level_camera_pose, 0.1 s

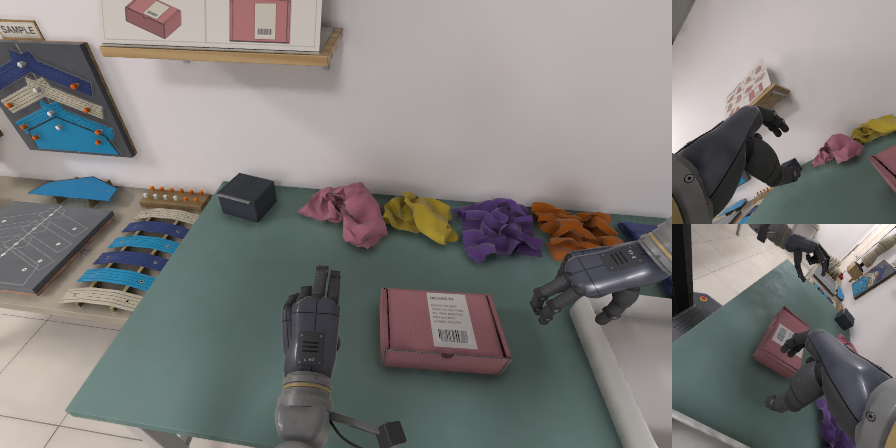R 369 454 289, 1 100 0, -99 1 10, 73, tips 15 2 124, 24 90 125, 6 91 126, -10 40 66, -21 39 60. L -13 438 312, 5 50 86, -3 87 -50, 58, tips 15 -10 124, 24 -83 125, 6 -83 125, -10 -40 66, -21 -39 59. Base. Head 8 42. Camera 1420, 0 67 74, 100 0 0
R592613322501600500401501510073t500500500i500500500m500500500r500500500l500500500 L497610328505550586497587450058t500500500i500500500m500500500r500500500l500500500 B500500500 E500500

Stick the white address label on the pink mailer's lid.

done
